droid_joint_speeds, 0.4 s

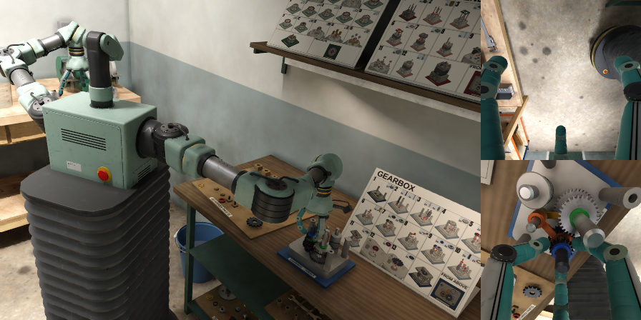R joints 98 116 -99 101 -129 108 -18, 174 -656 111, 0 0 -100, -86 51 0, 34, tips 0 -25 147, 22 13 147, -21 13 146. L joints 120 64 -100 87 -129 137 -118, 460 449 321, 0 0 -100, 0 -100 0, 142, tips 0 82 147, 71 -41 147, -71 -41 147. Torso joints 355. Base. Camera -868 -699 842, 86 25 -44, 32 -94 9

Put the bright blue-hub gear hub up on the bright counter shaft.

[-0.23, -0.06, 0.57, 0.02, -0.09, 0.49, -0.18, 0.49, 0.000, -0.033, 0.000, 0.028, 0.017, 0.000, -0.029, 0.016, 0.000, -0.01, 0.00, 0.00, 0.01, 0.00, -0.01, 0.01, 0.00, 0.000, 0.000, 0.000, 0.000, 0.000, 0.000, 0.000, 0.000, 0.000, 0.003, 0.000, 0.000, 0.000]
